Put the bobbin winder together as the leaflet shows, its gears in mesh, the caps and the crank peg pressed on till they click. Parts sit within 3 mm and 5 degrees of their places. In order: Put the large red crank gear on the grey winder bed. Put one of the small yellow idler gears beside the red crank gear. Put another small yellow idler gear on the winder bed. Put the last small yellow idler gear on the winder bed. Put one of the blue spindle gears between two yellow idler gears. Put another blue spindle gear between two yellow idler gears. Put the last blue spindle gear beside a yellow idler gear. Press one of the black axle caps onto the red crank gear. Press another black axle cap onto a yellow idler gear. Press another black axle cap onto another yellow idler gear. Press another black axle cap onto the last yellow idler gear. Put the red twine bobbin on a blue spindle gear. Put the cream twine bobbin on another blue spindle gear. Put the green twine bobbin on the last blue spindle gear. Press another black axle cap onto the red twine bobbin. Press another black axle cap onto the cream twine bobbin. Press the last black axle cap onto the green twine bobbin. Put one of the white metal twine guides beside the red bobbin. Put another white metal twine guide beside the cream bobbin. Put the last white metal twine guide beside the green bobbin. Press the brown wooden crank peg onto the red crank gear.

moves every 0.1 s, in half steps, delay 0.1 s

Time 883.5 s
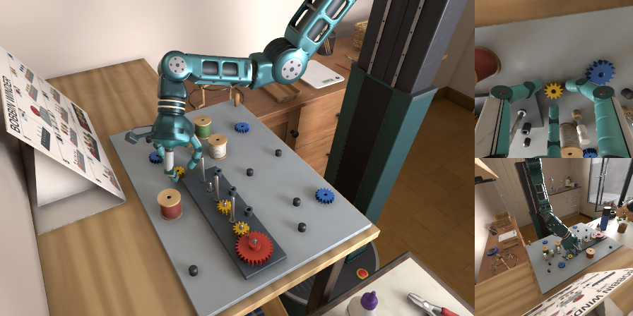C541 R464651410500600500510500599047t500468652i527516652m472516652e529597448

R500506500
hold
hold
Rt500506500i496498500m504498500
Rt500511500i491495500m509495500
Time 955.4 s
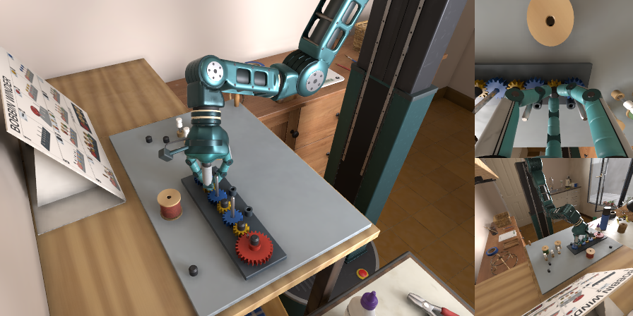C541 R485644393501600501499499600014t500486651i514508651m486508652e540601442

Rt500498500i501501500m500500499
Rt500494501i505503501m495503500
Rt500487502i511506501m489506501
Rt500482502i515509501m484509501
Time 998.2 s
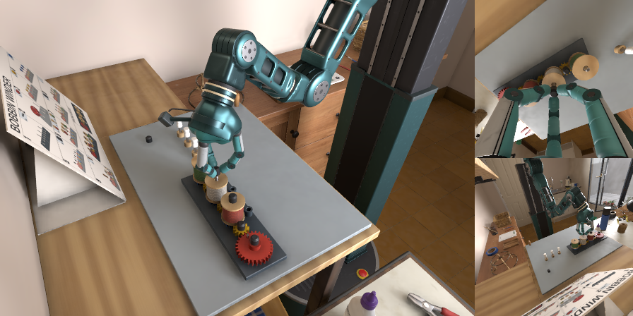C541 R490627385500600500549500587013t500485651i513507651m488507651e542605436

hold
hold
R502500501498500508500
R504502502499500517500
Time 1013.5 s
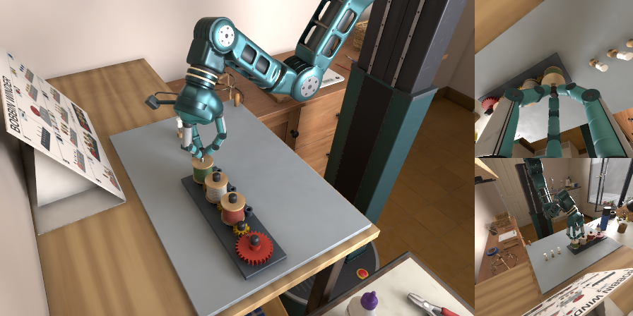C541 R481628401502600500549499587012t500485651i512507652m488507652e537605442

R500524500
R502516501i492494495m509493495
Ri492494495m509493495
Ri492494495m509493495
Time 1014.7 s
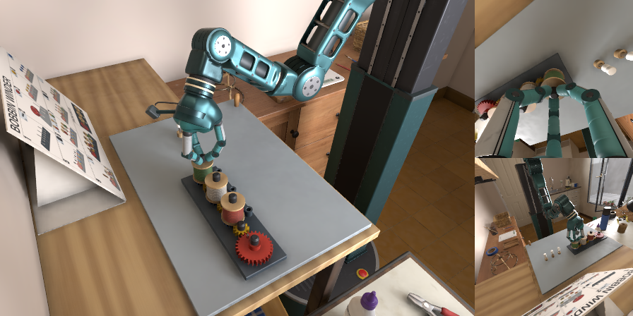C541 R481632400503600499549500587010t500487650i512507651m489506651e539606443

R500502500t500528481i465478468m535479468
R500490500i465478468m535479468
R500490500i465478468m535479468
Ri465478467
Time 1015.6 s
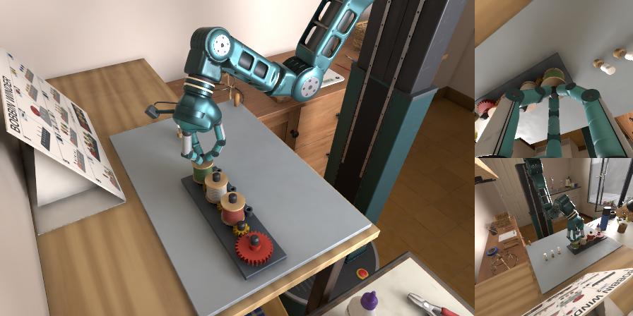C541 R481632400504600500549498587010t500487650i512507651m489506651e539606443

Rt500499500m499500500
Rt500499499i501501499m499501499
Rt500498499i501501499m499501498
Rt500497500i502501499m498501499
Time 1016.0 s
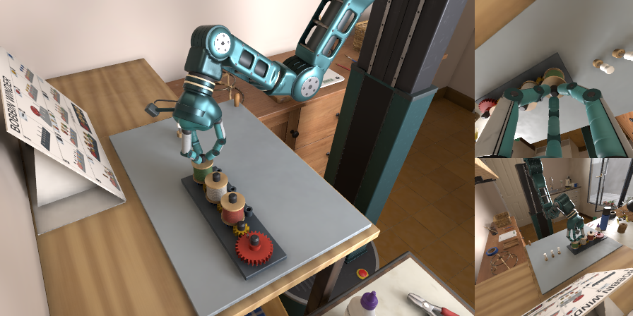C541 R481631400503600499549499587015t500484651i514508652m487508652e538606443

Ri502501500
Rt500498501i503502501m496502501
Rt500497501i503502501m496502501
R501494503t500497501
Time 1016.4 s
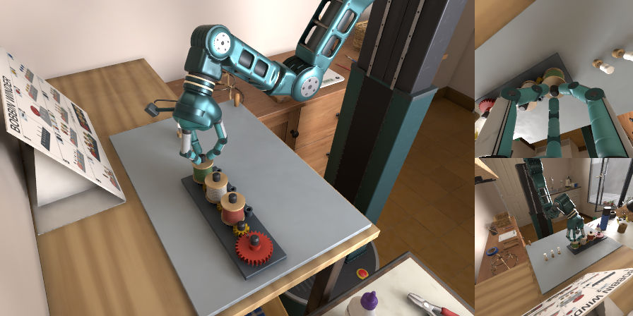C541 R481631400503600500549499587021t500481651i517510652m484509651e538606443

R499470502t500497501m498501501
R497446507500496500500
R491450529500484500500m499501500
R487474553499472502500
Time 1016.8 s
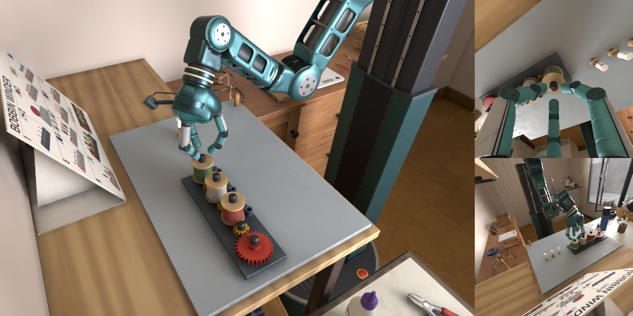C541 R481623402503600499547499588027t500478652i518511652m481511652e534604442

R484504565499466502500
R482524569499464502500
R482536569502464501500
R483540567501466503500
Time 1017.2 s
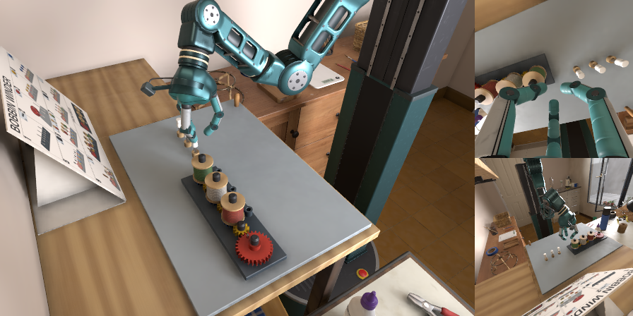C541 R477625415501600499524500597027t500478652i519511652m481511652e532604450

R484542559499468502500
R488540550499474502500
R492532532500484500500
R496522514502492501500
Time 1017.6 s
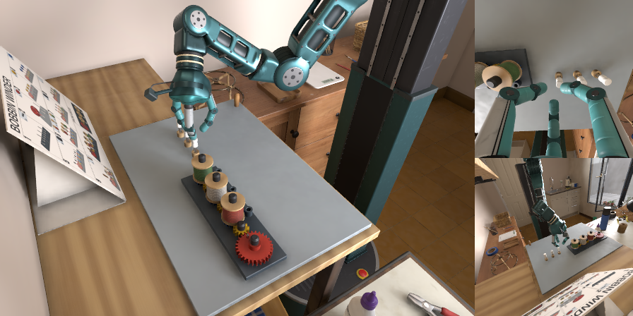C541 R474633427500600499503501600027t500478652i519511652m481511652e533605455

R498512504
hold
hold
hold
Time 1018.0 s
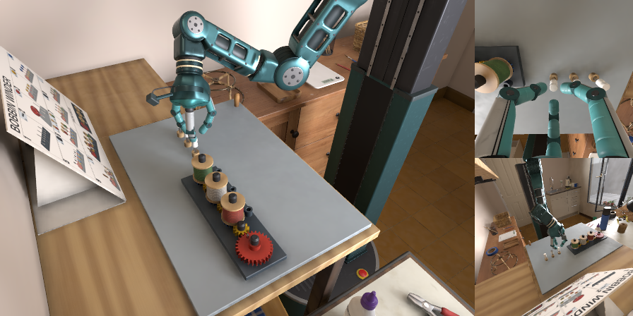C541 R474636428500600500501500600027t500478652i519511652m481511652e533605455

hold
R500524500
R501546498
R501540498
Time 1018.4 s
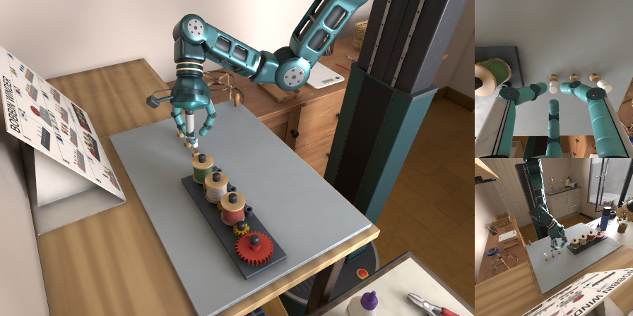C541 R474640428500600500501500600027t500478652i519511652m481511652e535606455

R500518500
R500506500
hold
R500500500
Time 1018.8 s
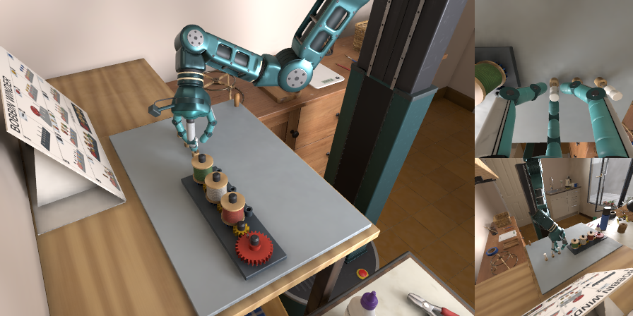C541 R474643428500600500501500600027t500478652i519511652m481511652e535607455

hold
Rt500502500i498499500m502499500
Rt500504500i496498500m507496500
Rt500504500m504498500
Rt500504500i496498500m504498500
Rt500504500i496498500m504498500
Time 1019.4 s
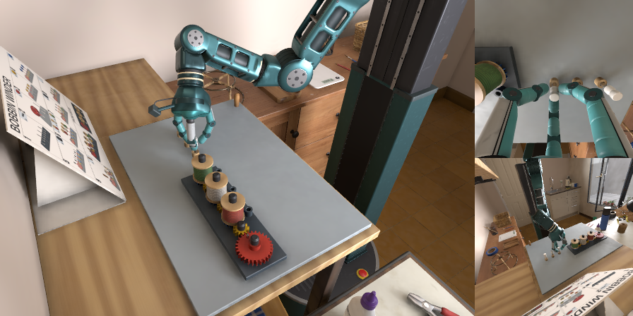C541 R474643428500600500501500600018t500482652i515509652m485508652e535607456

Rt500504500i496498500
Rt500501499i498499499m502499499
Rt500504498i494497497m506497497
Rt500507496i490494494m510494494
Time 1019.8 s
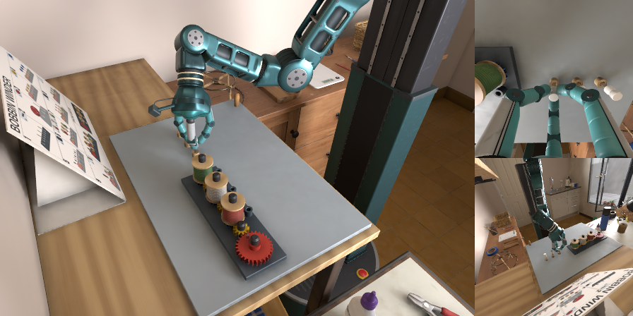C541 R474643428500600500501500600012t500485652i512507652m488507652e535607456

Rt500508497
R500494500
R500468500
R502440495t500506497
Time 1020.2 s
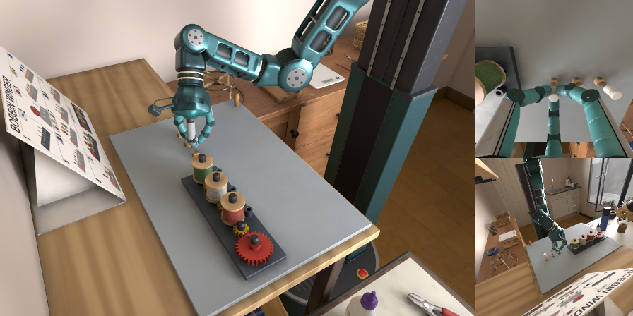C541 R474640428500600500501500600010t500487651i511507651m489506651e535606455

R518428471
R534430445
R548438428498498499500
R554450419497498501500
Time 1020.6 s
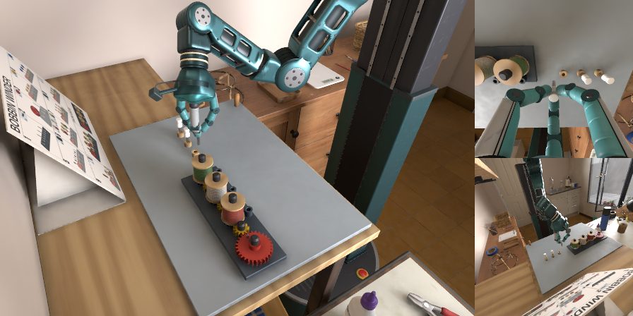C541 R480626418499600500500500600010t500487651i511507651m489506651e533605451

R556464411500498500500
R556476411501498498500
R557494409501498498500
R557512409499498497500
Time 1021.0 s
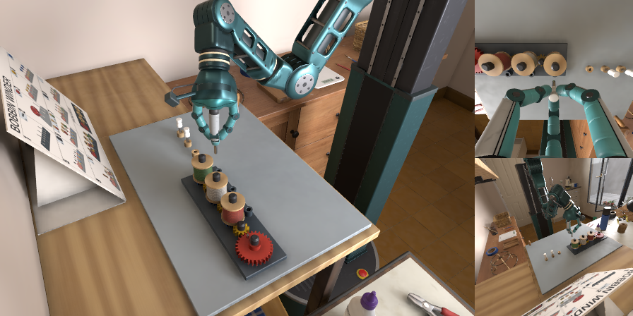C541 R492621399499600500499500600010t500487651i511507651m489506651e537605441

R559522410
R558524412500498500500
R551526422
R543526434
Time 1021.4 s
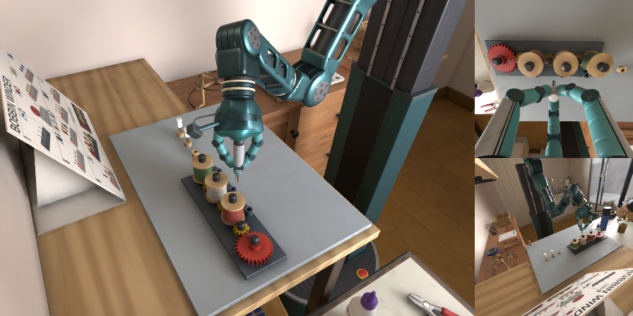C541 R504626381500600501498499600010t500487651i511507651m489506651e544606434

R525524459
R510520483
R502512496
hold
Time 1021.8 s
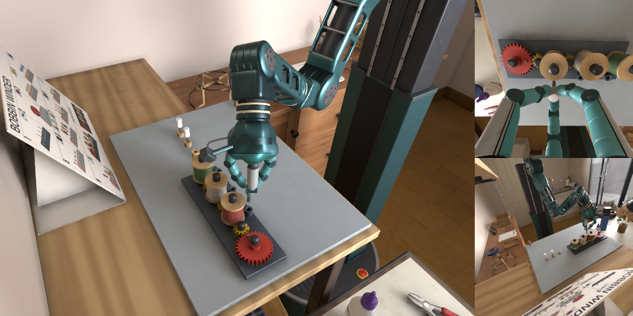C541 R507630375500600501498499600010t500487651i511507651m489506651e546606433

R499500502498500499500
hold
hold
hold
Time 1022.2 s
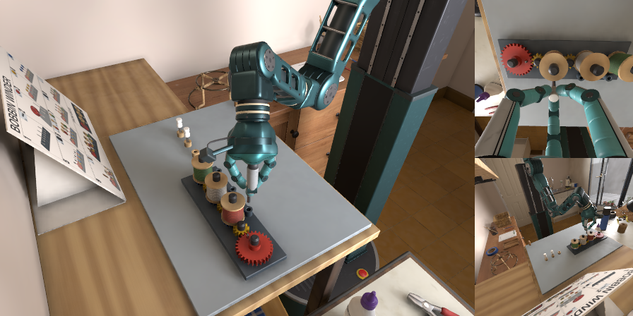C541 R507630376500600500498500600010t500487651i511507651m489506651e546606434

R502502501492500512500
R505506502485502519500
R505518502488502517500
R504530502
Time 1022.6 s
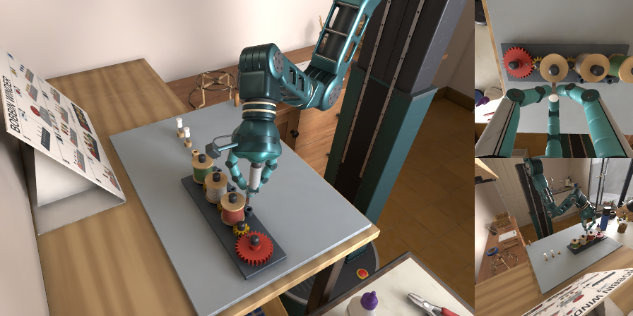C541 R508632376491599493498507600010t500487651i511507651m489506651e552610438

R500530500
R498524499
R498522499
R500526500
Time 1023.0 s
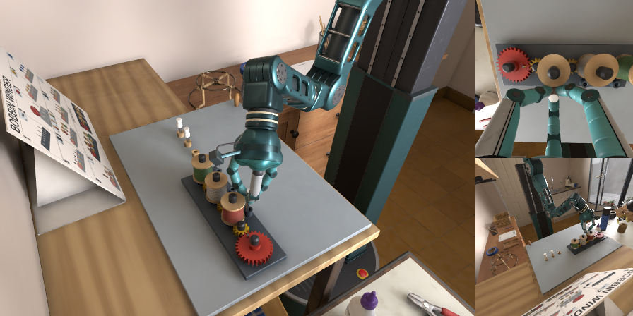C541 R507636375490599492498508600009t500487651i511506651m489506651e553611440

R502526501
hold
R498524499t500504499i494496498m506497498
Rt500503499i495497498m504497498
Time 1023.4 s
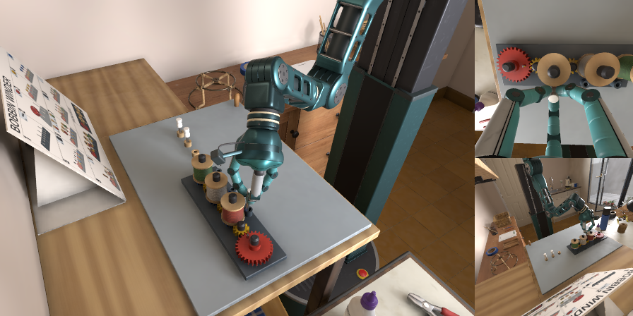C541 R508636376489599491498509600009t500487651i511507651m489506651e554611440

R500518500
R501486503
R500456500
R497456497
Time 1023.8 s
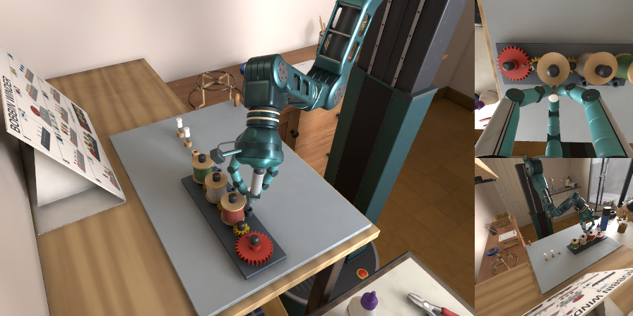C541 R508633376490599492498507600010t500486651i512507651m489507651e552610439

R500478500t500505498i493496497m507496497
Rt500506498i492495496m508495496
Rt500506497i491495495m509495495
hold
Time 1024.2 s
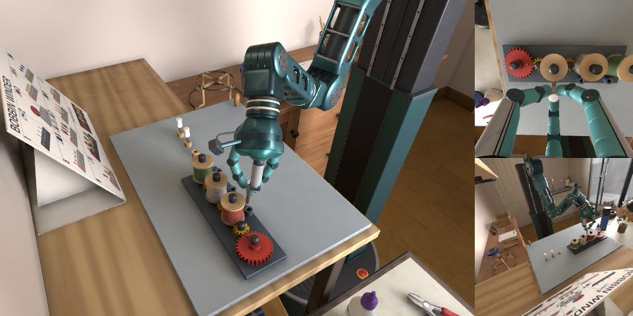C541 R508630376490599493498507600010t500487651i511507651m489506651e551609438

hold
hold
hold
R500518500
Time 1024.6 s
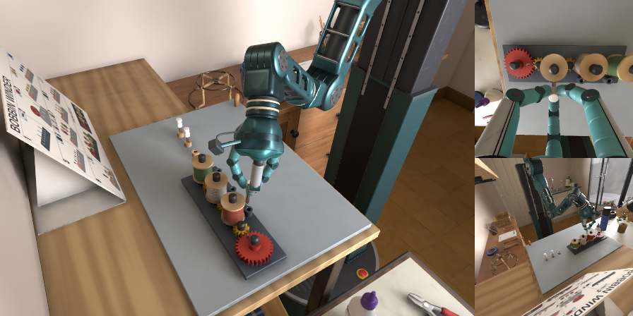C541 R508630376490599493498507600010t500487651i511506651m489506651e551609438

R498536499501500498500
R500536500
R498524499
R500522500
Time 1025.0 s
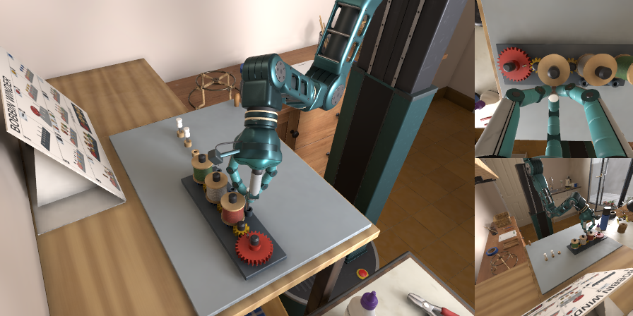C541 R507636375491599493498507600009t500487651i511506651m489506651e553610440

R500526500
R502526501
R500526500t500504499i493496498m506496498
hold
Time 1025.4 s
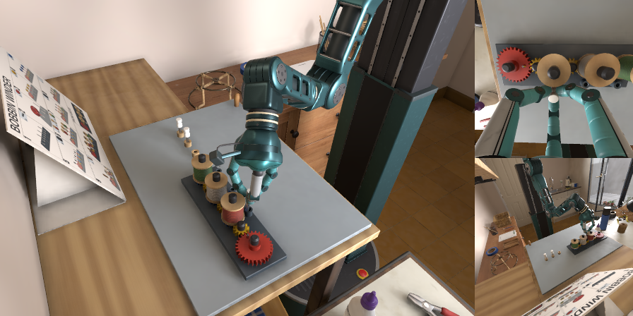C541 R508637376490599492498508600009t500487651i511507650m489506650e553610440

hold
R500488500
R500456500t500506498i491495496m508495497
R497456497t500507497i491495495m509495495
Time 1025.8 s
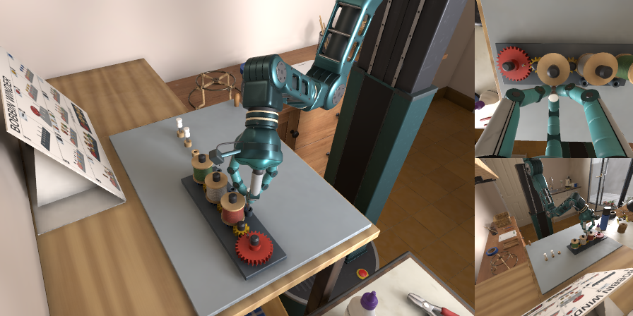C541 R507633375491599493498507600010t500486652i511506652m489506651e552610438

R500478500
hold
hold
hold
